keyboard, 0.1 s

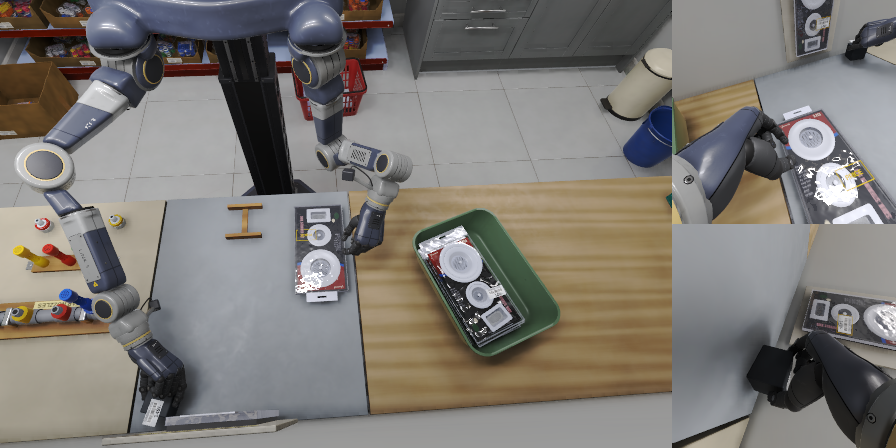R -372 907 23, -16 58 -80, 98 0 -19, 36, tips 15 11 124, 14 80 125, 6 44 68, -10 40 60, -21 40 55. L 40 864 382, -47 88 -2, -5 0 100, 9, tips 15 -30 124, 16 -64 125, 6 -44 74, -10 -40 66, -21 -39 59. Base. Camera 951, 2 89 45, 100 -2 0

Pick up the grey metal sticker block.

R> x15 middle 0 0 -2 ring 0 1 -1 little 0 1 -1
